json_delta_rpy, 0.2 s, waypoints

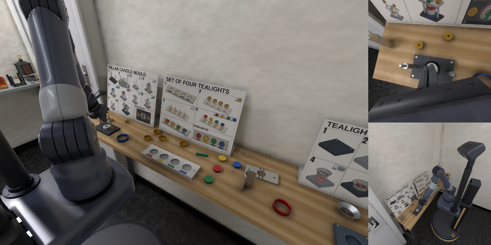R 362 353 65, 44 21 -87, 42 -91 0, 2. Base. Camera -91 -452 535, 73 46 -51, 54 -84 1

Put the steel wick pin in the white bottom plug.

{"arm": {"position": {"x": 0.1, "y": 0.6, "z": -3.2}, "rotation": {"roll": -0.4, "pitch": 0.1, "yaw": 0.0}, "grip": 0.00}, "base": {"forward": 0.1, "left": 0.0, "turn_left": 0.0}}
